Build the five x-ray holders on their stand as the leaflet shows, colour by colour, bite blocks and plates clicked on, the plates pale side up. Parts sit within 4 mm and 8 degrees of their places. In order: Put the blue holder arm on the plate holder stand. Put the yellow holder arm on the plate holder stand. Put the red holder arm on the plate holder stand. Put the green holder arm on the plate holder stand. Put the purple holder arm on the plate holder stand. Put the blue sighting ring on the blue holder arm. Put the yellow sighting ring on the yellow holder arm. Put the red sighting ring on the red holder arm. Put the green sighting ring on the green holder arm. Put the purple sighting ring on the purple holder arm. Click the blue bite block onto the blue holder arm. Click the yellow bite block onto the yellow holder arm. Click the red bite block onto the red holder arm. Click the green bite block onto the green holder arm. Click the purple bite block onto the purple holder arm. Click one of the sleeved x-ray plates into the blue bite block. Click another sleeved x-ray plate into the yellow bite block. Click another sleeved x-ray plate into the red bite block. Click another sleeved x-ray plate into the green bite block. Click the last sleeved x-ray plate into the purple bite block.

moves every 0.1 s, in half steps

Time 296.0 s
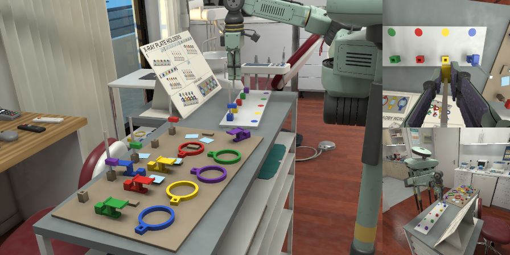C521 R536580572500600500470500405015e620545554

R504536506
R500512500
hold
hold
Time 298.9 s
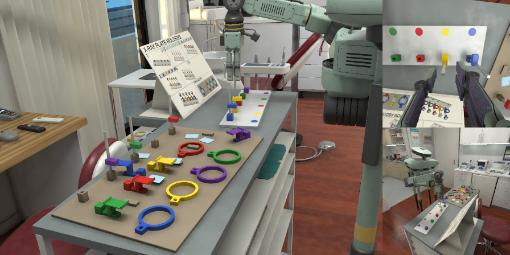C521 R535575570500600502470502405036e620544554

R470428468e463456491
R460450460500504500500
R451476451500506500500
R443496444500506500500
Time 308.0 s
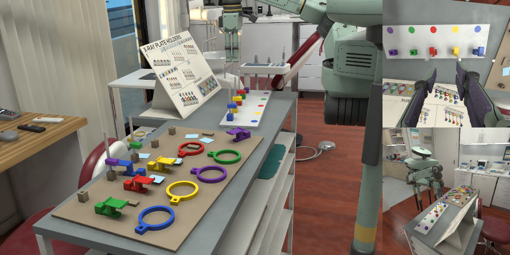C521 R534563578500600502468502405036e614537552

R442494415500504500500e471480497
R441508413e470486498
R439514412497504501500e466488499
R437518411497504501500e460488498
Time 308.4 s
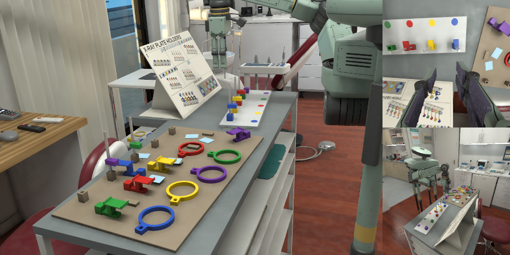C521 R522564560500600502466501406036e608534551

R437518411e455488499
R438518409499504502500e445502507
R438518409e436514512
R439520412499504502500
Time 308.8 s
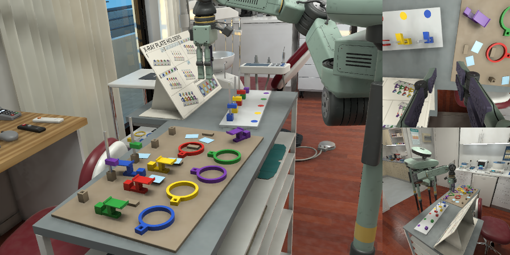C521 R511567543500600502464502407036e596533552

R439518412e427512504
R438518409497504501500e419516503
R439518412497504501500
R439520412500504500500
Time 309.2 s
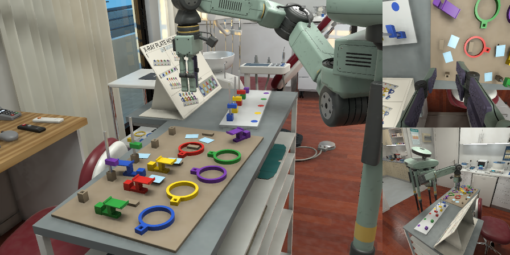C521 R497572522500600501461501408036e580535552

R440518410500504500500e417506481
R439516412499504502500e412520483
R437518411499504502500e413514475
R438518409499504502500e418500464
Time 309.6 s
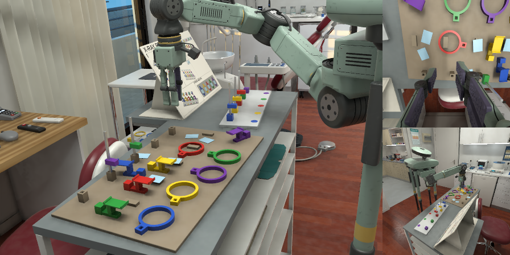C521 R484576503500600502458501409036e562537547

R437518411e423496457
R436518415499502502500e416514456
R430520423499502502500e413530455
R427524437499502502500
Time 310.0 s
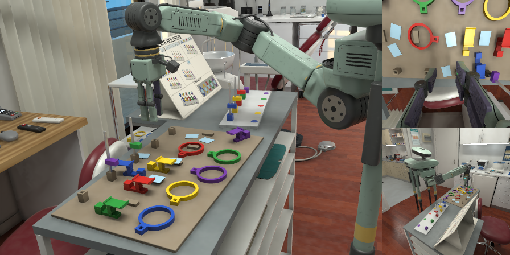C521 R470580485500600501456501410036e544539537

R428526466499502502500
R435532495
R452544510
R474548511
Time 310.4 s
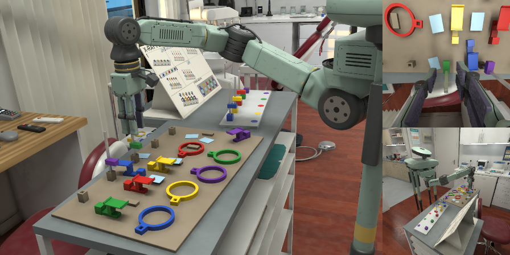C521 R458588483500600501456501410036e533545530

R489534506
hold
hold
hold
hold
